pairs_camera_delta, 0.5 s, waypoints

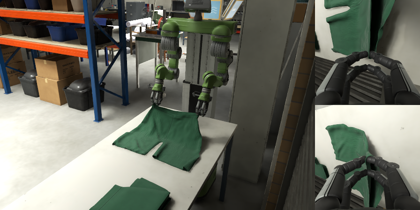R -13 -7 1884, -17 99 5, 43 3 90, 0, tips 19 -8 144, 18 5 143, -18 4 142, -18 -5 142. L 290 65 1727, -23 97 8, 47 4 88, 0, tips 19 9 144, 18 -6 143, -18 -5 142, -18 4 142. Base. Camera 1702, 1 -91 -41

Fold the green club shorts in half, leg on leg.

R: position x=+20 y=+31 z=+55 rotation rx=+3.8 ry=+0.7 rz=-1.4 thumb thumb_x=+0 thumb_y=+24 thumb_z=-15 index index_x=+0 index_y=-31 index_z=-22 middle middle_x=+0 middle_y=-30 middle_z=-20 ring ring_x=+0 ring_y=+30 ring_z=-20 | L: position x=+21 y=+32 z=+55 rotation rx=+3.3 ry=+1.0 rz=-2.3 thumb thumb_x=-1 thumb_y=-23 thumb_z=-14 index index_x=+0 index_y=+32 index_z=-21 middle middle_x=+0 middle_y=+29 middle_z=-19 ring ring_x=+0 ring_y=-31 ring_z=-21 | base forward=+0 left=+0 turn_left=+0.0
